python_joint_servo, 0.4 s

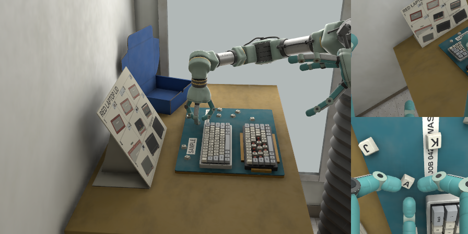R joints 40 64 -36 78 -147 111 36, 460 -548 27, 1 -1 -100, -37 93 -1, 25, tips 0 -21 133, 18 10 133, -18 10 132. L joints 95 47 -71 138 -147 71 -46, 484 40 401, 68 -63 -37, -67 -74 5, 142, tips 0 82 147, 71 -41 147, -71 -41 147. Torso joints 384. Camera 1204 839 802, -38 -82 -43, -90 43 -2
right.servo_j([0.694, 1.112, -0.634, 1.361, -2.571, 1.933, 0.636])
right.gripper.move(0.025)
right.move_thumb(0.000, -0.021, 0.133)
right.move_index(0.018, 0.010, 0.133)
right.move_middle(-0.018, 0.010, 0.132)
left.servo_j([1.655, 0.812, -1.239, 2.412, -2.563, 1.244, -0.796])
left.gripper.move(0.142)
left.move_thumb(0.000, 0.082, 0.147)
left.move_index(0.071, -0.041, 0.147)
left.move_middle(-0.071, -0.041, 0.147)
torso.move(0.384)

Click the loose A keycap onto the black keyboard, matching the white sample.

right.servo_j([0.714, 1.097, -0.650, 1.309, -2.567, 1.936, 0.612])
right.move_thumb(0.000, -0.020, 0.133)
right.move_middle(-0.018, 0.010, 0.133)
left.servo_j([1.656, 0.812, -1.238, 2.411, -2.562, 1.244, -0.797])
